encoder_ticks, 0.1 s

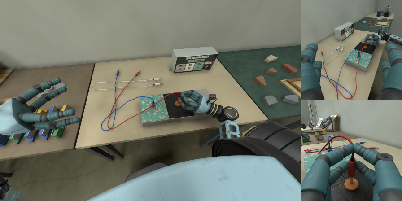R joints -26 3 38 115 111 -76 2, 384 -289 123, 72 69 8, 69 -72 4, 0, tips 19 -1 129, 19 8 130, -19 13 130, -19 -11 130. L joints 4 20 22 138 -80 86 -124, 373 140 312, 30 -94 -16, -95 -30 -4, 112, tips 19 66 131, 19 -66 131, -19 -66 131, -19 66 131. Torso joints 691. Base. Camera 120 -25 562, 55 -20 -81, -34 -94 0
1758,2082,2484,3352,3313,1179,2073,0,19,-1,129,19,8,130,-19,13,130,-19,-11,130,2092,2281,2299,3621,1137,3028,632,112,19,66,131,19,-66,131,-19,-66,131,-19,66,131,691,0,0,2048

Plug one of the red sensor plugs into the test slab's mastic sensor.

1756,2084,2483,3352,3308,1180,2073,1,19,29,105,19,-36,89,-19,-32,91,-19,33,91,2092,2281,2299,3621,1137,3028,632,112,19,66,131,19,-66,131,-19,-66,131,-19,66,131,691,0,0,2048
